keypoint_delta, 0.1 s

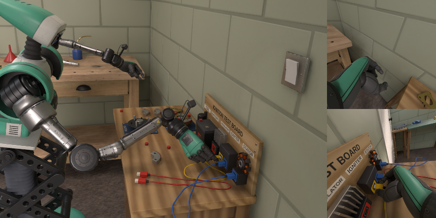R 199 549 958, 77 64 9, 12 0 -99, 3, tips 13 34 124, 16 60 125, 7 44 64, -10 41 57, -22 41 52. L -113 455 1670, 67 71 -22, -31 0 -95, 15, tips 14 -26 124, 15 -68 125, 7 -43 74, -10 -41 66, -22 -39 60. Base. Camera 598, 1 36 93, 100 -3 0

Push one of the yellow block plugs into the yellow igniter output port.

R510497502494508494493508503t505527489i506471486m500501499r500500500l500500500 L501500500499501495502501503t499500500i500500500m500500500r500500500l500500500
